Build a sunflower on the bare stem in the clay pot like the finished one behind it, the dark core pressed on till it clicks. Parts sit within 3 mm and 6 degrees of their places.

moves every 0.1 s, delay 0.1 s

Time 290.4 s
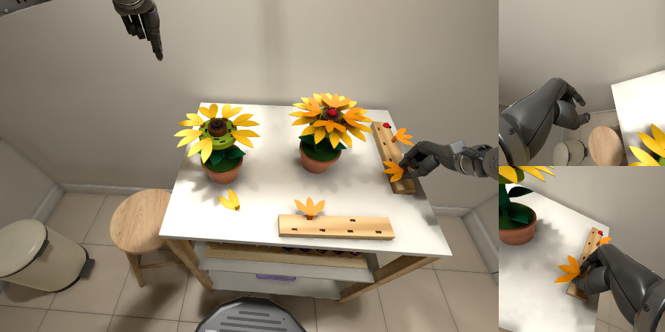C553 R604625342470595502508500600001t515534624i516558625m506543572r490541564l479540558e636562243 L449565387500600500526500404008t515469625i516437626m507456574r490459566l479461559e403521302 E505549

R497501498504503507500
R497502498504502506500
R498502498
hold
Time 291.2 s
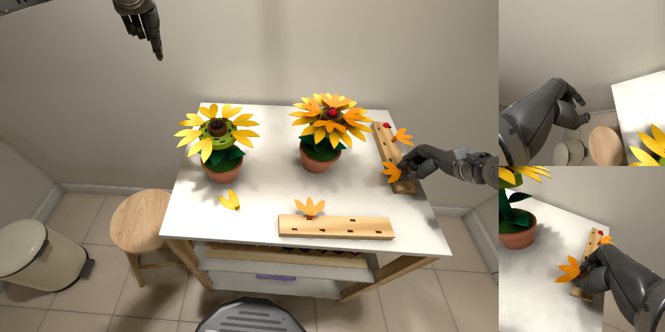C553 R603627342464593507511497599001t515534624i516558625m506543572r490541564l479540558e637563241 L449565387500600500526500404008t515469625i516437626m507456574r490459566l479461559e403521302 E505549

R499502499
R500501499
R501501499
R501500499
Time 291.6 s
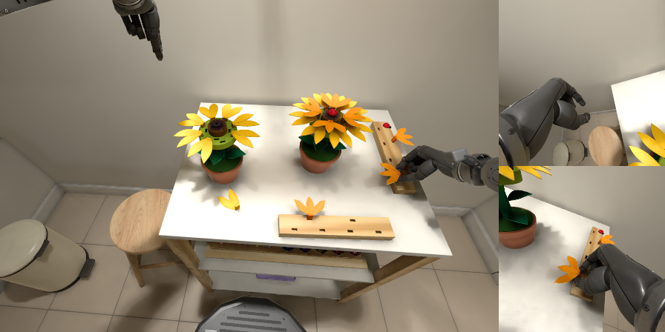C553 R603628342464593507511497599001t515534624i516558625m506543572r490541564l479540558e637563241 L449565387500600500526500404008t515469625i516437626m507456574r490459566l479461559e403522302 E505549

R501500499
R501500500
R501500500
R500500499
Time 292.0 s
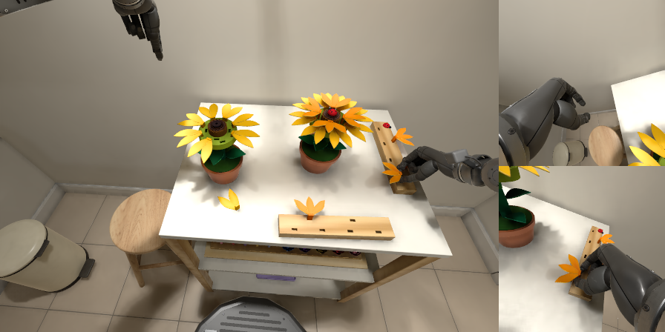C553 R603629342464593507511497599001t515534624i516558625m506543572r490541564l479540558e637563241 L449565387500600500526500404008t515469625i516437625m507456574r490459566l479461559e403521302 E505549

hold
hold
hold
hold
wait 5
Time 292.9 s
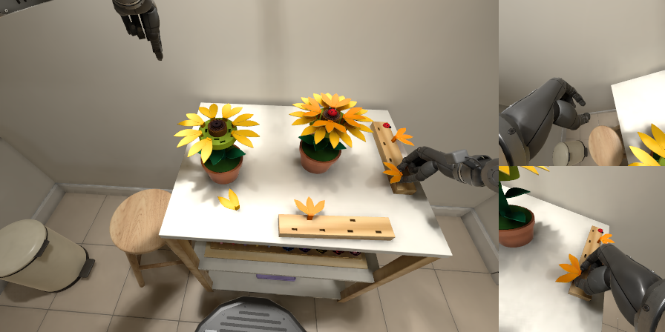C553 R604629342464593507511497599001t515535624i516558625m506543572r490541564l479540558e637563241 L449565387500600500526500404008t515469625i516437626m507456574r490459566l479461559e403522302 E505549

hold
Rt499501500
Rt500501500i500499500
Rt500499500i500501500
Rt500498500i500502500
Rt500497500i500503500
Rt500496500i499503500
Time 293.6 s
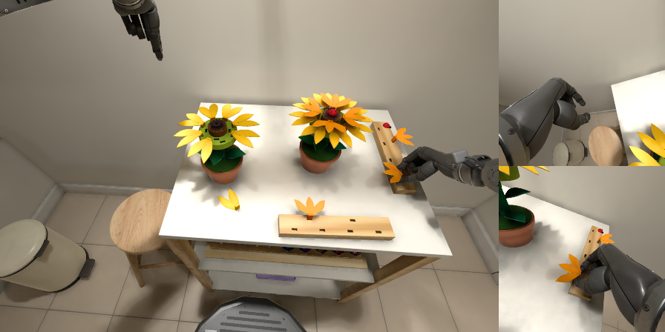C553 R604629342464593507511497599002t515534624i516559625m506544572r490541564l479540558e637563241 L449565387500600500526500404008t515469625i516437625m507456574r490459566l479461559e403522302 E505549

Rt500490500i499509500m500500501r500500501l500500501
Rt499489500
Rt500490500m500500502r500500502l500500501
Rt500493500l500500501
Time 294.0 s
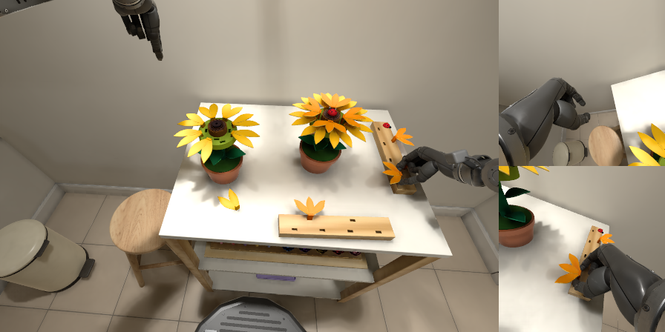C553 R604629342464593507511497599014t515526624i515567625m506544573r490541565l478539558e637563241 L449565387500600500526500404008t515469625i516437626m507456574r490459566l479461559e403522302 E505549

R500498499t500495500
R500495499t499497500
R501491499t499499500
R501486499t500504500
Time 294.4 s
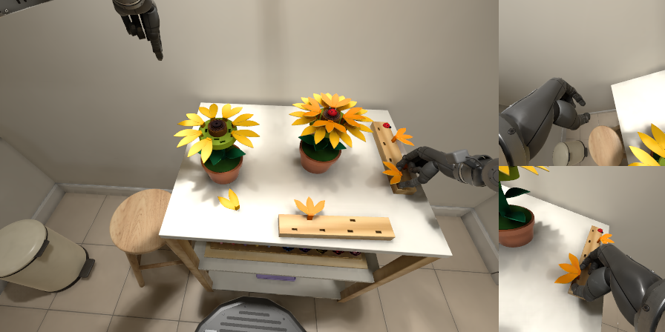C553 R604629342464593507511497599022t515519624i515569625m506544574r490541566l478539559e637563241 L449565387500600500526500404008t515469625i516437626m507456574r490459566l479461559e403521302 E505549

R501481499t500505500
R501476500
R500471499500496498500t500503500i500498500
R497467498499490495500t500501500
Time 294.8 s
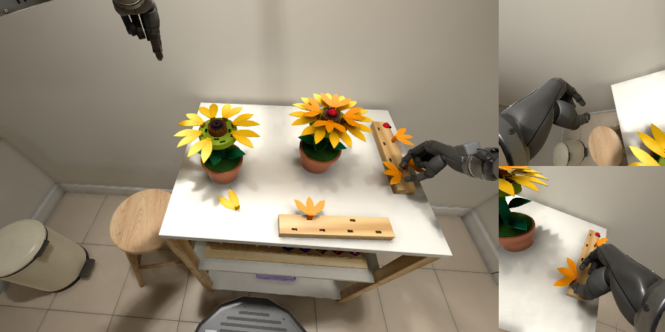C553 R605622342464593507511497599018t515524624i515569625m506544574r490541566l478539559e637561239 L449565387500600500526500404008t515469625i516437626m507456574r490459566l479461559e403521302 E505549

R492466495499485492500i500497499m500500499r500500499l501500499
R487467493500483491500t500499500i500499500m500500501r500499500l501500500
R482470490501482492500t500501500i500498500m500500499r500500499
R478474486501482492500r500500499l500500499
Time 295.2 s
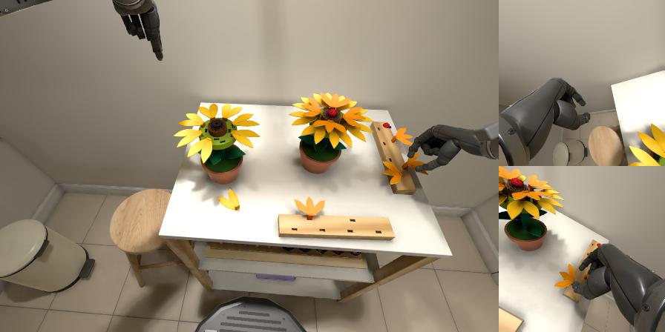C553 R603609340472596500493497600015t515524624i515566625m506543574r490541565l479539559e637559240 L449565387500600500526500404008t515469625i516437626m507456574r490459566l479461559e403522302 E505549

R474479484502482492500i500501500m500500501r500500501l500500501
R472483483502483491500t500502500i500501500m500500501
R470487484502483492500r500500501e500495504
R468490484503482492500
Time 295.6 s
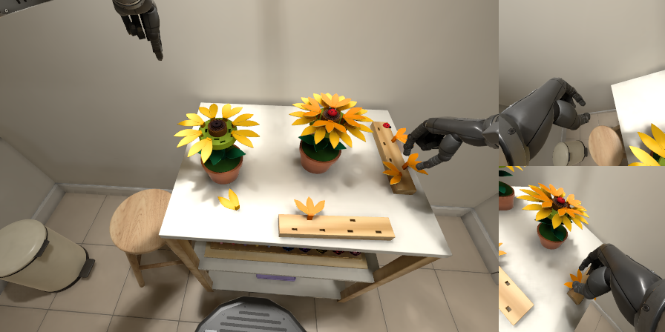C553 R593601334484599497468497595014t515526624i515567625m506543574r490540566l479539559e638557240 L449565387500600500526500404008t515469625i516437625m507456574r490459566l479461559e403521302 E505549

R467493484504482492500
R466496484504483493500
R466498485504483493500
R466499486505482493500
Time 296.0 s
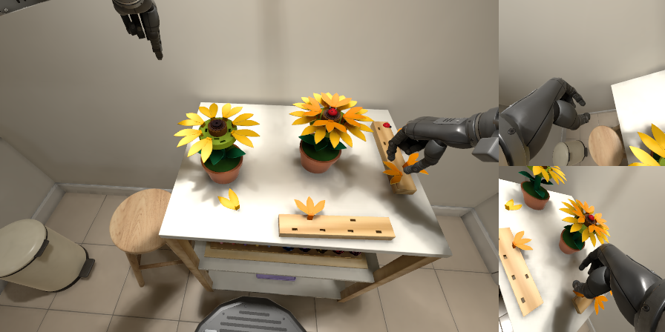C553 R581598328496600500445498584013t515527624i515567625m506543574r490540566l479539560e637556242 L449565387500600500526500404008t515469625i516437625m507456574r490459566l479461559e404521302 E505549

R466501486506482494500
R466502487506483494500
R465504487506483494500
R465504489507482495500
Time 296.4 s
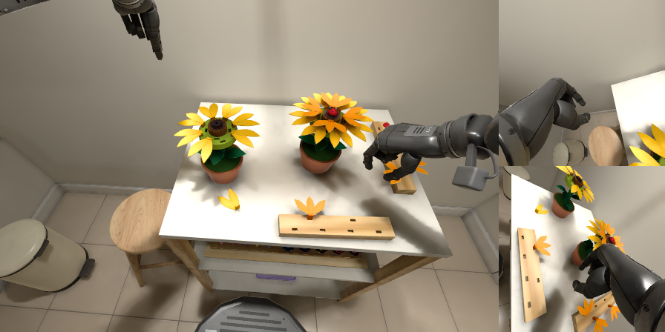C553 R568599323504600507426498568013t515527624i515567625m506543574r490540566l479539560e636558247 L449565387500600500526500404008t515469625i516437626m507456574r490459566l479461559e404521302 E505549

R466505489507482495500
R466506490507482496500
R473505492506486497500
R486503495
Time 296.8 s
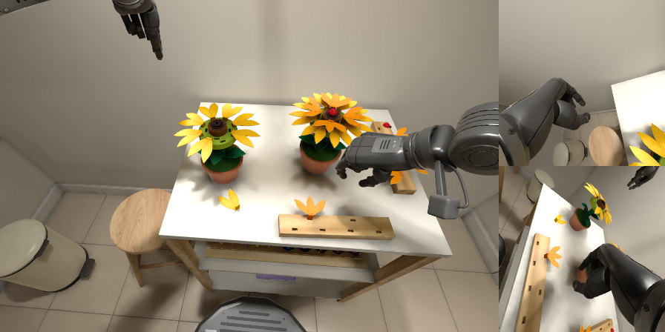C553 R554601320509598519412499547013t515527624i515567625m506543574r490540566l479539560e634561255 L449565387500600500526500404008t515469625i516437626m507456574r490459566l479461559e404521302 E505549

hold
R500499499
hold
R498499499501499500500
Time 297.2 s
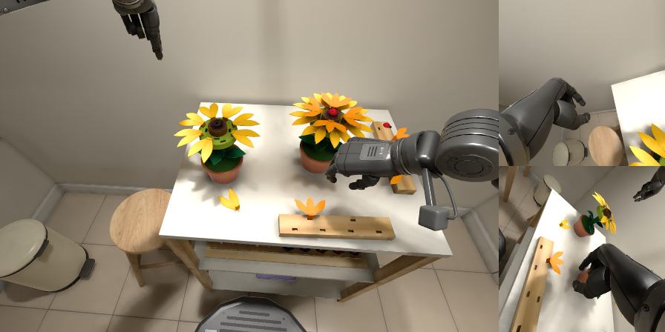C553 R551602319508597522409499541013t515527624i515567625m506543574r490540566l479539560e633563256 L449565387500600500526500404008t515469625i516437625m507456574r490459566l479461559e404521302 E505549

R487503497503493498500
R474507494506487497500
R467509493508483497500
R466508494509482498500e489509520
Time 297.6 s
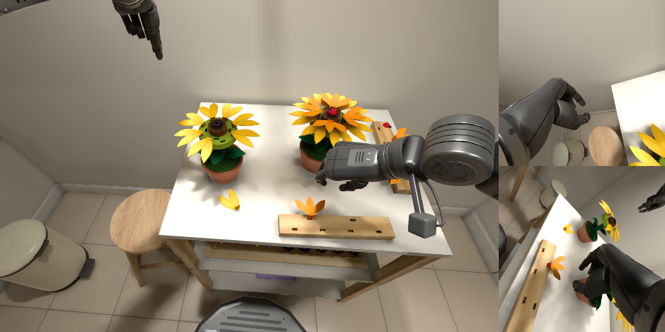C553 R544604318508596528405499530013t515527624i515567625m506543574r490540566l479539560e631564260 L449565387500600500526500404008t515469625i516437626m507456574r490459566l479461559e404521302 E505549

R467509494509482498500
R468509495509482499500
R468511496509482500500
R468512497509482500500
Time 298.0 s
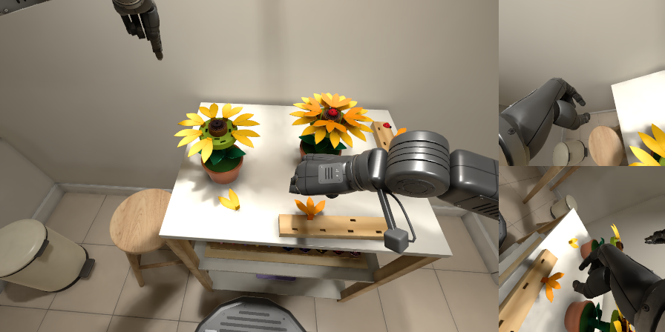C553 R530608317501591541400499505013t515527624i515567625m506543574r490540566l479539560e626569268 L449565387500600500526500404008t515469625i516437626m507456574r490459566l479461559e404521302 E505549

R469512498509483500500
R469512499509483501500
R469512500508482502500
R469513501508482502500
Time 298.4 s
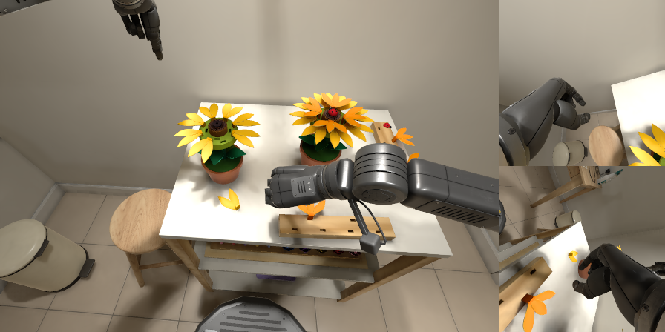C553 R517613317489585551402500480013t515527624i515567625m506543574r490540566l479539560e620575275 L449565387500600500526500404008t515469625i516437626m507456574r490459566l479461559e404521302 E505549

R470513502509482503500
R471514503509482504500
R473514504508483504500
R474514504507484504500
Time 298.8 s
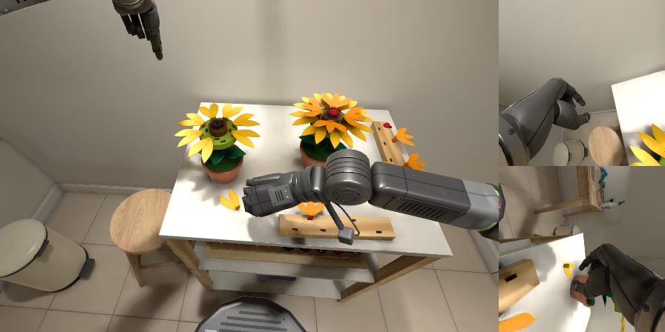C553 R504619318472578556410500456013t515527624i515567625m506543574r490540566l479539560e613579281 L449565387500600500526500404008t515469625i516437626m507456574r490459566l479461559e404521302 E505549

R478513504506486503500
R483511504505488503500
R489508503504491503500
R493507501503494502500e495501504
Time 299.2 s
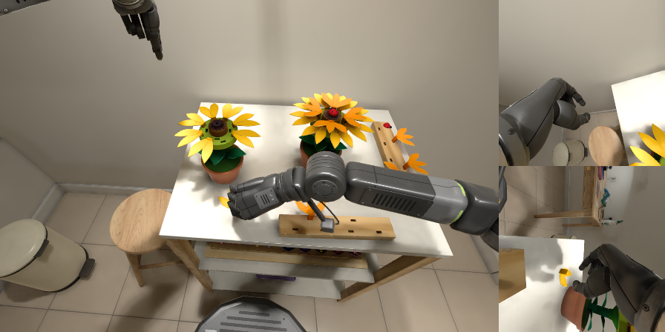C553 R495624320459572555420500440013t515527624i515567625m506543574r490540566l479539560e607582285 L449565387500600500526500404008t515469625i516437626m507456574r490459566l479461559e404521302 E505549

R497504500
hold
hold
hold
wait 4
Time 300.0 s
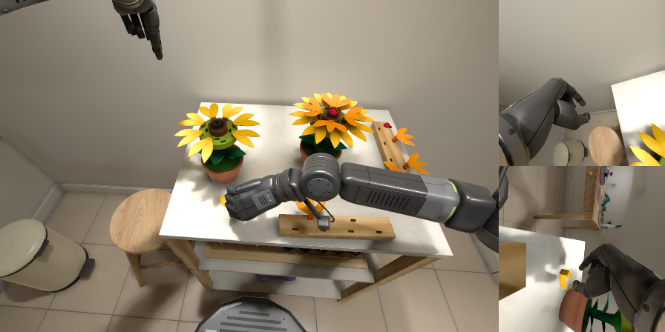C553 R494625321456571555422500437013t515527624i515567625m506543574r490540566l479539560e605582286 L449565387500600500526500404008t515469625i516437626m507456574r490459566l479461559e404521302 E505549

hold
hold
hold
R501499498
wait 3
R500505499
R500510499
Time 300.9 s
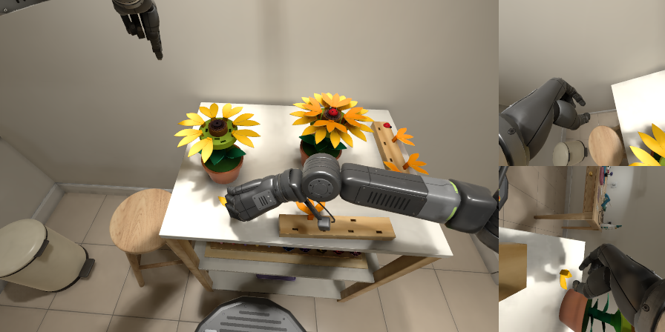C553 R494625320456571555422500437013t515527624i515567625m506543574r490540566l479539560e605582286 L449565387500600500526500404008t515469625i516437626m507456574r490459566l479461559e404521302 E505549

R501513499501499500500
R501512499
R501511499
R500510499
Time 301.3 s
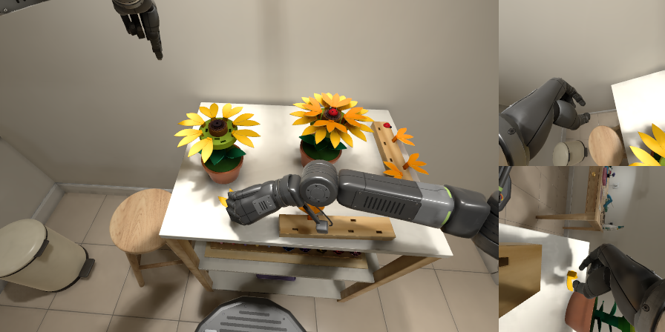C553 R494631320455570555423501437013t515527624i515567625m506543574r490540566l479539560e605585285 L449565387500600500526500404008t515469625i516437626m507456574r490459566l479461559e404521302 E505549

R500508499
R500506499
hold
hold
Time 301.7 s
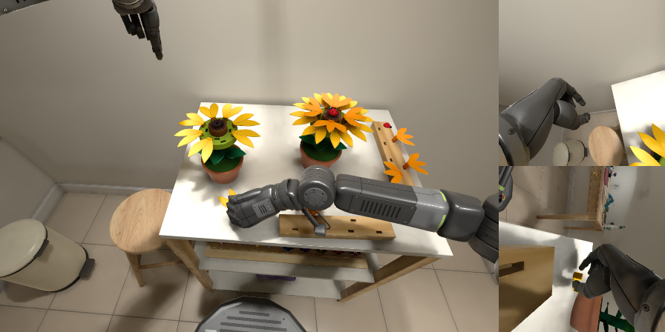C553 R494634320455570555423501437013t515527624i515567625m506543574r490540566l479539560e604587284 L449565387500600500526500404008t515469625i516437626m507456574r490459566l479461559e404521302 E505549

hold
Rt500504500i500495500
hold
Ri500495500
Rt499503500i500495500
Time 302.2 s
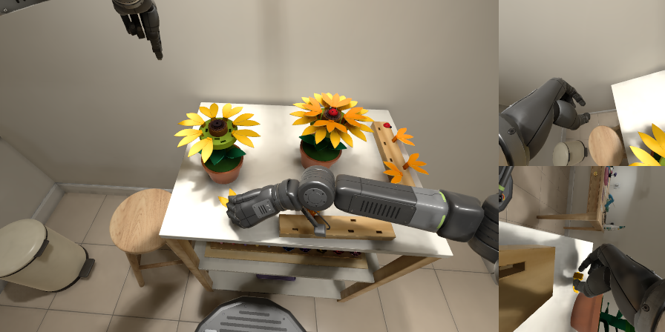C553 R494634320455570555423501437008t515530624i516563626m506543574r490540566l479539560e604587284 L449565387500600500526500404008t515469625i516437626m507456574r490459566l479461559e404521302 E505549

Rt499503500i500495500
Rt500503500i501495500
Rt500504500
Rt500499500i500499500
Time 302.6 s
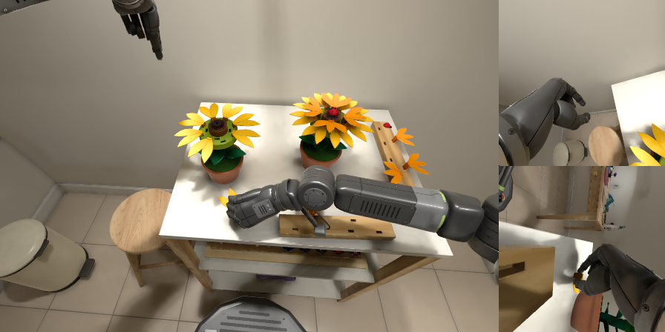C553 R494634320455570555423501437003t515533624i516558626m506543574r490540566l479539560e604587284 L449565387500600500526500404008t515469625i516437626m507456574r490459566l479461559e404521302 E505549

Rt500502500i500496499m500500499r500500499l500500499
Rm500500498r500500498l500500498
Rt501504499m500500497r500500497
Rl500500498
